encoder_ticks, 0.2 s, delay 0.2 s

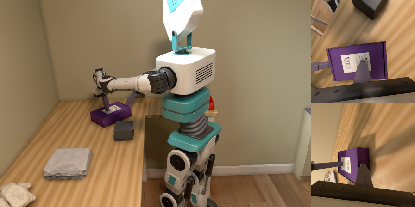R joints 79 37 -110 77 -44 26 26, 581 -70 58, 27 69 -67, -24 -62 -74, 0. L joints 78 10 -82 47 83 -83 29, 603 91 82, -1 -10 -99, 11 99 -10, 0. Torso joints 402. Base. Camera -714 1218 873, 57 -71 -41, -79 -61 -4
2947,2471,801,2927,1542,2343,2344,0,2936,2166,1110,2581,2989,1105,2381,0,402,0,0,2048

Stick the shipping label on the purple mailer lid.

2948,2468,799,2926,1541,2340,2347,0,2941,2070,1097,2514,2994,1116,2412,0,401,0,0,2048
